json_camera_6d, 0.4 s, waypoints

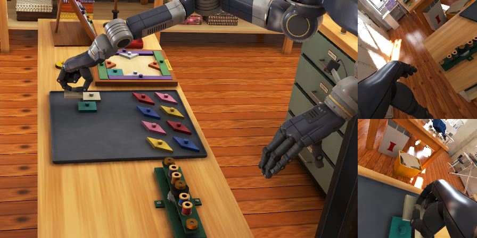R -320 -83 1658, -17 85 49, -98 -20 1, 2, tips 18 33 106, 18 58 108, 7 44 67, -10 41 60, -22 40 54. L 222 88 1069, -10 87 49, 97 -3 25, 96, tips 15 12 123, 21 -106 124, 4 -106 125, -13 -107 122, -28 -104 102. Base. Camera 827, 10 -87 -49
{"right": {"position": [-0.320, -0.083, 1.658], "rotation": [-0.104, 0.481, -0.870, -0.980, -0.197, 0.008], "gripper": 0.002, "thumb": [0.018, 0.033, 0.106], "index": [0.018, 0.058, 0.108], "middle": [0.007, 0.044, 0.067], "ring": [-0.010, 0.041, 0.060], "little": [-0.022, 0.040, 0.054]}, "left": {"position": [0.222, 0.088, 1.069], "rotation": [-0.227, -0.500, 0.836, 0.969, -0.029, 0.245], "gripper": 0.096, "thumb": [0.015, 0.012, 0.123], "index": [0.021, -0.106, 0.124], "middle": [0.004, -0.106, 0.125], "ring": [-0.013, -0.107, 0.122], "little": [-0.028, -0.104, 0.102]}, "base": [0.000, 0.000, 0.000]}

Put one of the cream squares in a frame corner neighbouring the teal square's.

{"right": {"position": [-0.257, -0.117, 1.724], "rotation": [-0.111, 0.479, -0.871, -0.981, -0.192, 0.019], "gripper": 0.000, "thumb": [0.018, 0.037, 0.105], "index": [0.019, 0.054, 0.106], "middle": [0.007, 0.045, 0.065], "ring": [-0.010, 0.041, 0.059], "little": [-0.022, 0.041, 0.053]}, "left": {"position": [0.222, 0.087, 1.070], "rotation": [-0.227, -0.499, 0.836, 0.969, -0.028, 0.246], "gripper": 0.096, "thumb": [0.015, 0.012, 0.123], "index": [0.021, -0.106, 0.124], "middle": [0.004, -0.106, 0.125], "ring": [-0.013, -0.107, 0.122], "little": [-0.028, -0.104, 0.102]}, "base": [0.000, 0.000, 0.000]}
